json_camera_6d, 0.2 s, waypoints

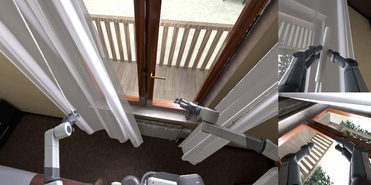R 277 77 1033, -54 -22 81, -63 -53 -57, 56, tips 0 -37 145, 12 36 147, -12 36 146. L -491 160 1109, -17 -30 94, -97 21 -11, 10, tips 0 14 144, 12 -13 146, -12 -13 147. Camera 2210, -3 -55 -83
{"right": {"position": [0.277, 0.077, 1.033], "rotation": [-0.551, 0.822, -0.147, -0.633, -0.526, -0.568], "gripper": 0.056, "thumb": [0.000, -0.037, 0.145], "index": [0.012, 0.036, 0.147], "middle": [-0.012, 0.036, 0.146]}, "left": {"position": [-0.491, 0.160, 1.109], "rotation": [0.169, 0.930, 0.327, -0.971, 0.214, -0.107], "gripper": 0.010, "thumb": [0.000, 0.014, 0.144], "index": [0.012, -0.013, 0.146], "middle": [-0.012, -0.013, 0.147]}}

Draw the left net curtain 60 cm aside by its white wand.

{"right": {"position": [0.255, 0.042, 1.047], "rotation": [-0.691, 0.708, -0.144, -0.534, -0.635, -0.559], "gripper": 0.057, "thumb": [0.000, -0.038, 0.145], "index": [0.012, 0.036, 0.147], "middle": [-0.012, 0.037, 0.146]}, "left": {"position": [-0.548, 0.161, 1.121], "rotation": [0.173, 0.932, 0.319, -0.970, 0.217, -0.107], "gripper": 0.000, "thumb": [0.000, -0.008, 0.134], "index": [0.012, 0.006, 0.139], "middle": [-0.012, 0.007, 0.138]}}
